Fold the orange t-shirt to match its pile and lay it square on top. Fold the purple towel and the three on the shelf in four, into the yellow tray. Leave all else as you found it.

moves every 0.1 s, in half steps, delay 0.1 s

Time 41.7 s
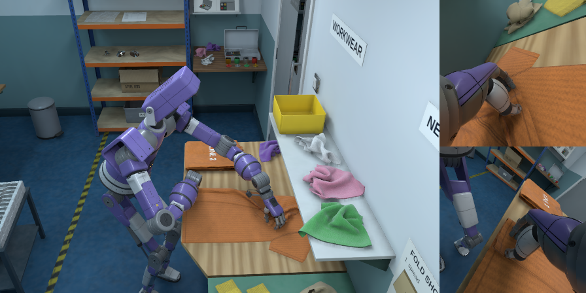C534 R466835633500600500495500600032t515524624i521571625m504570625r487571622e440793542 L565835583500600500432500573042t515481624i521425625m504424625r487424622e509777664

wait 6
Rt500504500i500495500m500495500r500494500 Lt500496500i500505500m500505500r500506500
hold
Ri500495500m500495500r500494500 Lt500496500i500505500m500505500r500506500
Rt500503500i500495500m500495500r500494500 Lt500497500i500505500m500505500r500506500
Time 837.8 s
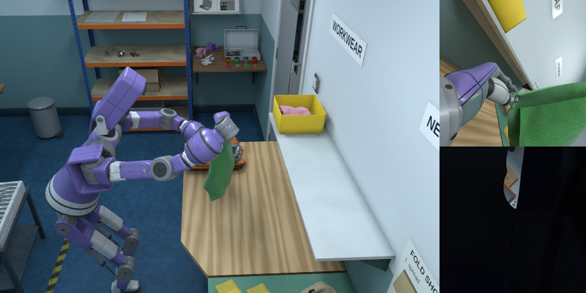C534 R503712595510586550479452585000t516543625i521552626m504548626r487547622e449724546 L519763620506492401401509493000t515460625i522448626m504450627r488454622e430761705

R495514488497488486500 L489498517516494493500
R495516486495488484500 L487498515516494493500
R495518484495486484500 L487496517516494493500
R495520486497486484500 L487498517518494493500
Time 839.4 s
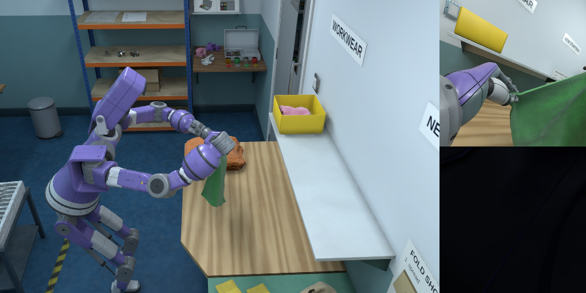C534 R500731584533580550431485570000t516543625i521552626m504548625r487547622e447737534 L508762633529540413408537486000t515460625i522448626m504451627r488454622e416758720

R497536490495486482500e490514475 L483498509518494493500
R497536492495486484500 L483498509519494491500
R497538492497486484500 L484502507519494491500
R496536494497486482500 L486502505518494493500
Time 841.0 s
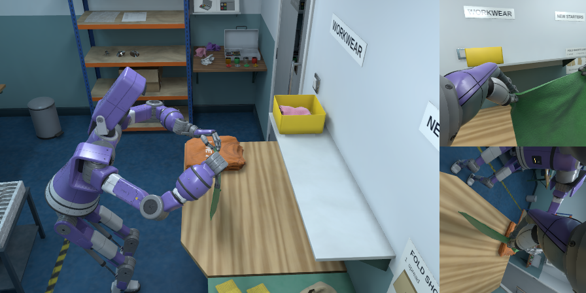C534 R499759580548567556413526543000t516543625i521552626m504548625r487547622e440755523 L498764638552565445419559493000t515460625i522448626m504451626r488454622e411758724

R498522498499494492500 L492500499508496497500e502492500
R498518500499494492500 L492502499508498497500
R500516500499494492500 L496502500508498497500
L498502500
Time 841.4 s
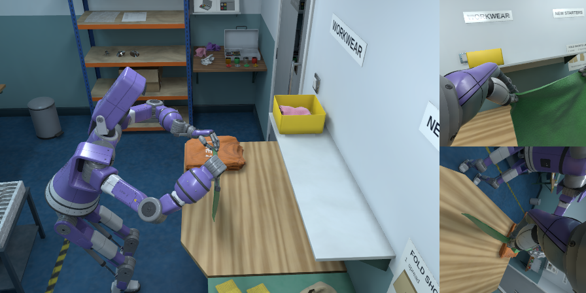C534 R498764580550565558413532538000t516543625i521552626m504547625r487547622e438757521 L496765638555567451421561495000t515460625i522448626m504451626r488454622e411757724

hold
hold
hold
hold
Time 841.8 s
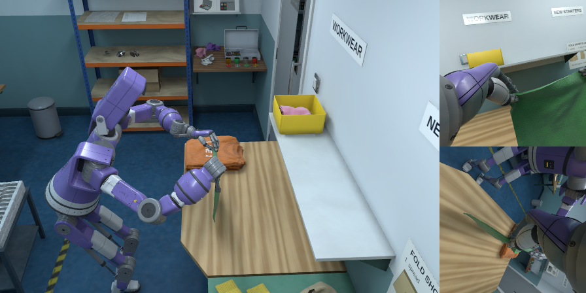C534 R498765580550564559413534536000t516543625i521552626m504547625r487547622e438757521 L496765638556568453422562496000t515460625i522448626m504451626r488454622e411757724

hold
hold
hold
hold
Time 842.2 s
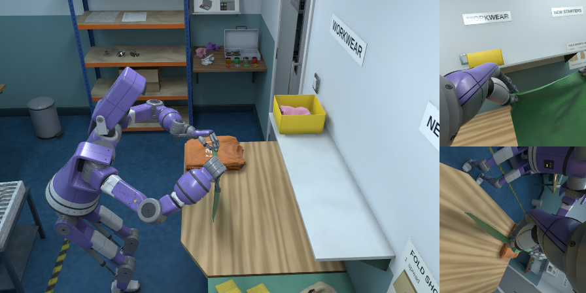C534 R498765580550564559413534537000t516543625i521552626m504547625r487547622e438757521 L496765638556568453422562496000t515460625i522448626m504451626r488454622e411757724

hold
hold
hold
hold
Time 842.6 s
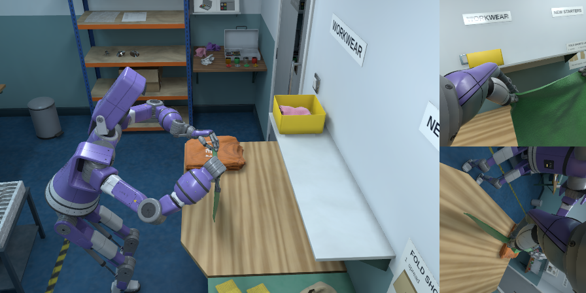C534 R498765580550564559413534537000t516543625i521552626m504547625r487547622e438757521 L496765638556568453422562496000t515460625i522448626m504451626r488454622e411757724

hold
hold
hold
hold
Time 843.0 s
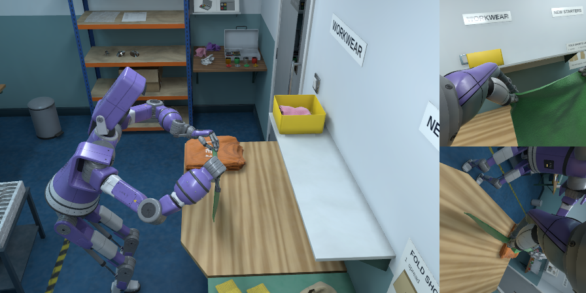C534 R498765580550564559413534537000t516543625i521552626m504547625r487547622e438757521 L496765638556568453422562496000t515460625i522448626m504451626r488454622e411757724

hold
hold
hold
hold
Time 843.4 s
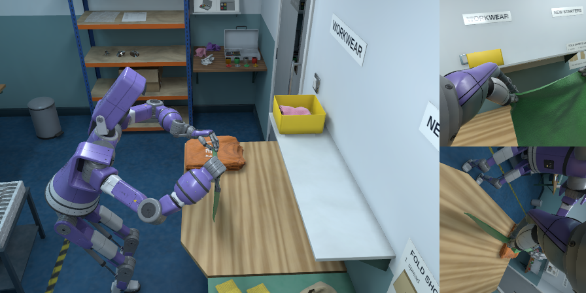C534 R498765580550564559413534537000t516543625i521552626m504547625r487547622e438757521 L496765638556568453422562496000t515460625i522448626m504451626r488454622e411757724

hold
hold
hold
hold
hold
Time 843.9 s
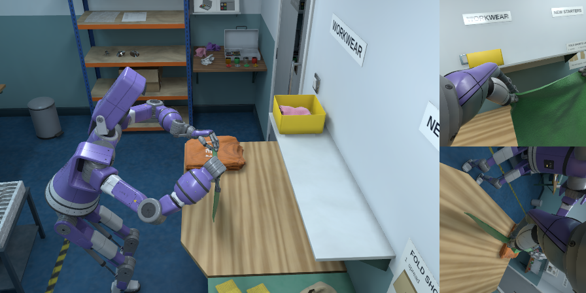C534 R498765580550564559413534537000t516543625i521552626m504547625r487547622e438757521 L496765638556568453422562496000t515460625i522448626m504451626r488454622e411757724

hold
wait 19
R500502498 L500502500
R500504498 L500504500
R500506500 L500506500
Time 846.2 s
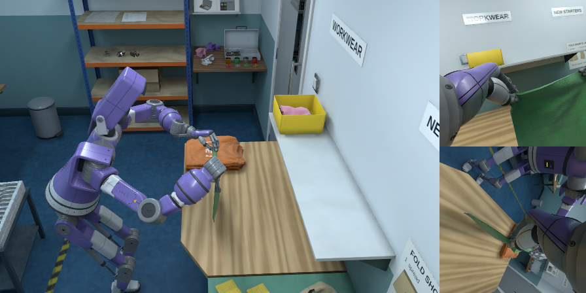C534 R498765580550564559413534536000t516543625i521552626m504547625r487547622e438757521 L496765638556568453422562496000t515460625i522448626m504451626r488454622e411757724

R500506500 L500506500
R500508500m501487493 L500506500500500502500
R500508498500502502500 L500508500
R500508500 L500508500
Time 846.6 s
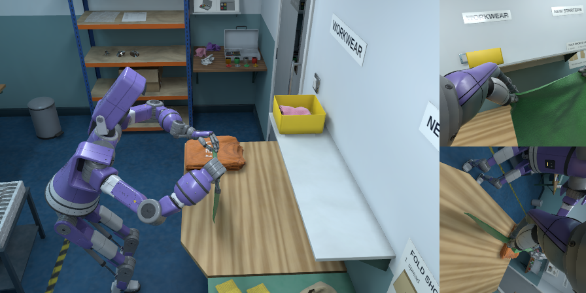C534 R498767580550564559413534537000t516543625i521552626m504547625r487547622e438758521 L496767638556568453421561496000t515460625i522448626m504451626r488454622e411757724

R502510500m501487492 L502510500
R502512500 L502510500
R502512500 L502512500
R502512500 L502514500
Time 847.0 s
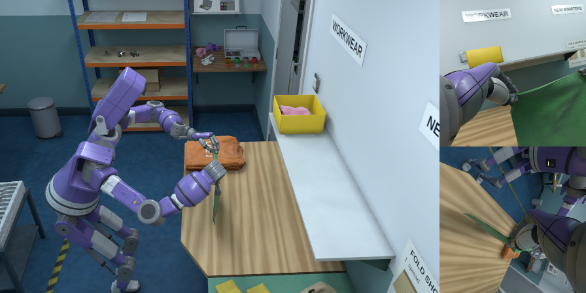C534 R499769580550564558413533537000t516543625i521552626m504547625r487547622e437759521 L496769638555568453421561496000t515460625i522448626m504451626r488454622e411759724

R502514500500502500500 L502514500500500502500
R502516500 L504516500
R504516498500502502500 L504516500
R508518499 L508518501500500502500
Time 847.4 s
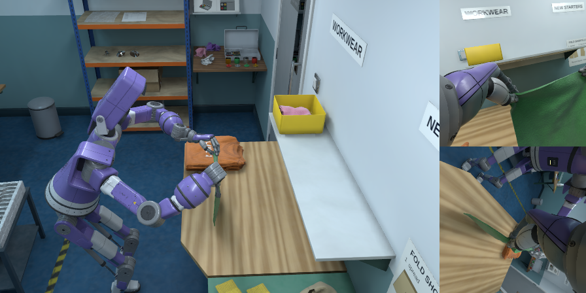C534 R499771580550564558414533538000t516543625i521552626m504547625r487547622e437760521 L497771638555569452420560496000t515460625i522448626m504451626r488454622e411760724

R514520501 L512520501
R522522501500502502500 L522522501502500502500
R526522502 L528522502502500504500
R530524502500502502500 L532522502500500504500
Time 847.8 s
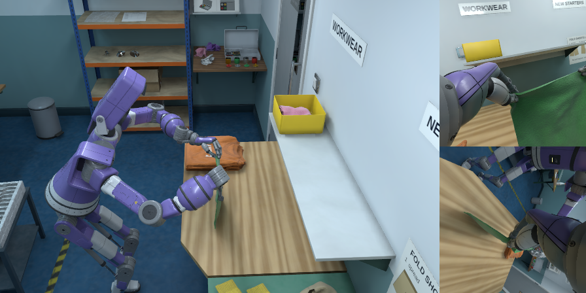C534 R503776580550565557414531539000t516543625i521552626m504547625r487547622e438761523 L500776638554570453419559496000t515460625i522448626m504451626r488454622e412762723

R530524502 L530524502500500504500
R530524502498504500500 L530526504e515502489
R530526502498504500500 L530526502500500502500
R528526502 L530526502500500502500
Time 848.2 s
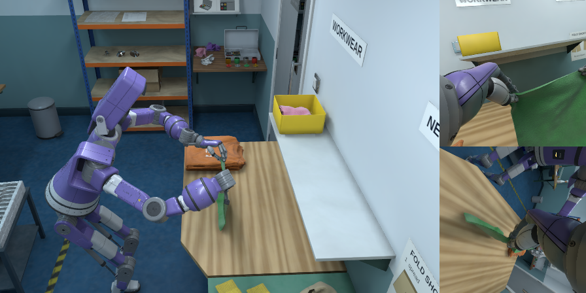C534 R509781581550566556414531541000t516543625i521552626m504547625r487547622e441761527 L507781639552571453418557496000t515460625i522448626m504451626r488454622e415763720

R526526502500502502500 L528526502500500504500
R526528502 L524526502
R524528502 L522528503500498502500
R520528501500502500500 L520530501500498502500
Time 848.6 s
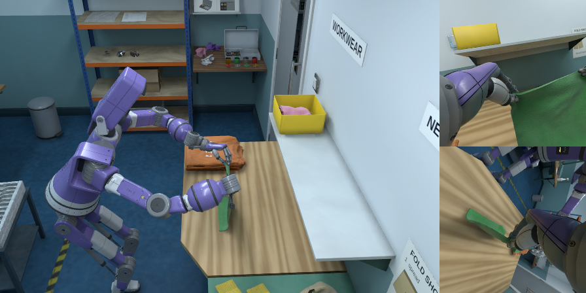C534 R515787581550567556414530541000t516543625i521552626m504547625r487547622e444761532 L512787639550572452417555496000t515460625i522448626m504451626r488454622e417765717

R518528501 L518528501500500502500
R516530499500504502500 L516528501500500502500
R514530501 L516530501500500504500
R512530501 L514530501
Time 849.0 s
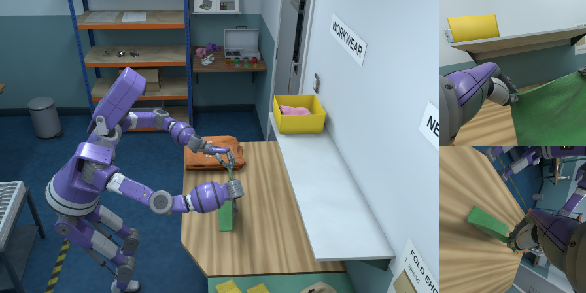C534 R518792581550567555414529543000t516543625i521552626m504547625r487547622e445761537 L515792639549573452416554495000t515460625i522448626m504451626r488454622e419768715

R510530501500502500500 L510530501500500502500
R508528501 L506528500500500502500
R506528500500502502500 L504528502
R504526500 L504526502500500502500
